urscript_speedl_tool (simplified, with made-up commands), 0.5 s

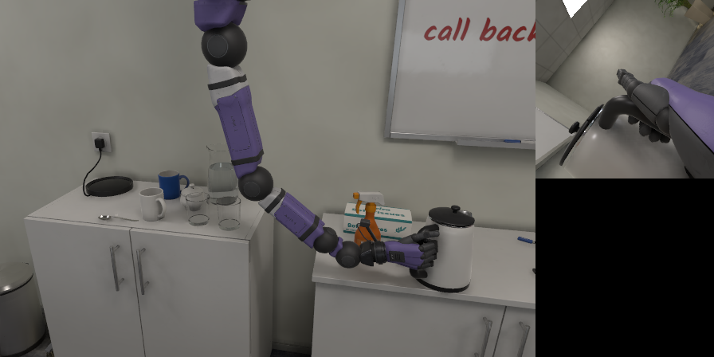R 457 523 965, 88 -21 42, 42 -7 -91, 0, tips 64 96 79, 21 44 81, 5 36 75, -11 37 75, -28 43 74. Base. Camera 607, 0 35 94, 100 -1 0

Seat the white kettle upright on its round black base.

speedl(in_tool([0.036, 0.002, 0.006, 0.00, 0.00, 0.00]), a=5)
rq_move(255)
set_thumb([0.000, 0.000, 0.000])
set_index([0.000, -0.004, -0.004])
set_middle([0.002, -0.003, -0.006])
set_ring([0.000, -0.006, -0.007])
set_little([0.000, -0.002, -0.002])
set_base([0.000, 0.000, 0.000])
